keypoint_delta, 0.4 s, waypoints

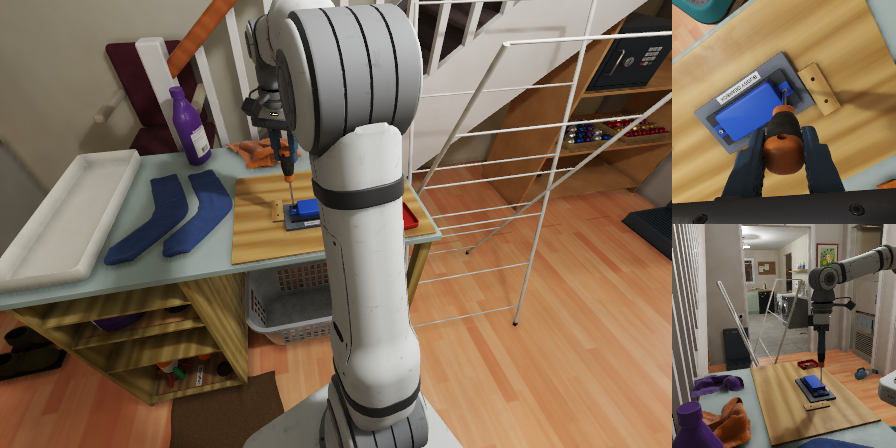R -113 366 590, 1 100 -1, -96 1 29, 27. Camera 567, 0 70 71, 100 0 0

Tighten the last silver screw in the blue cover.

R500501500487500535513499467
